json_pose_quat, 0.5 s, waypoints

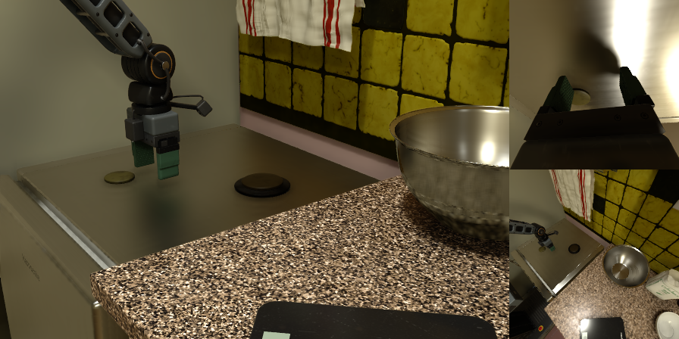R 540 79 28, 0 0 -100, 0 -100 0, 76. Camera 13 -879 417, 58 74 -35, 78 -62 -2
{"arm": {"position": [0.540, 0.079, 0.028], "rotation": [0.001, 1.000, 0.000, -0.002], "gripper": 0.076}}

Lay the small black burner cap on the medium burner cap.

{"arm": {"position": [0.518, 0.098, 0.040], "rotation": [0.000, 1.000, 0.000, 0.000]}}
